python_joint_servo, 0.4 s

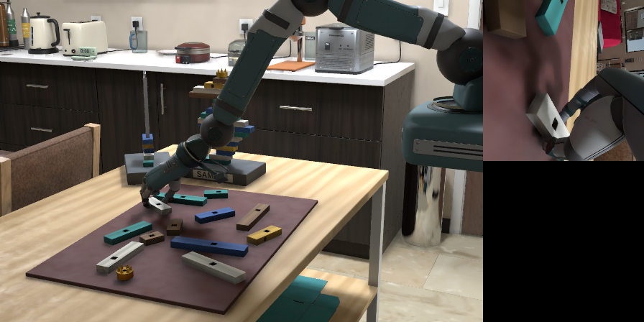R joints -18 61 90 -20 -47, 699 196 23, 45 -32 -83, 58 81 0, 13, tips 15 27 124, 15 65 125, 6 44 72. Torso joints 688. Base. Camera -113 1377 526, 43 -86 -27, -90 -44 -1
arm.servo_j([-0.320, 1.073, 1.577, -0.353, -0.828])
arm.gripper.move(0.013)
arm.move_thumb(0.015, 0.027, 0.124)
arm.move_index(0.015, 0.065, 0.125)
arm.move_middle(0.006, 0.044, 0.072)
torso.move(0.688)
base.move(0.000, 0.000, 0.000)

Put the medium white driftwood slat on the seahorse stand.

arm.servo_j([-0.321, 1.075, 1.587, -0.380, -0.856])
arm.gripper.move(0.000)
arm.move_thumb(0.016, 0.035, 0.122)
arm.move_index(0.016, 0.056, 0.123)
arm.move_middle(0.006, 0.044, 0.067)
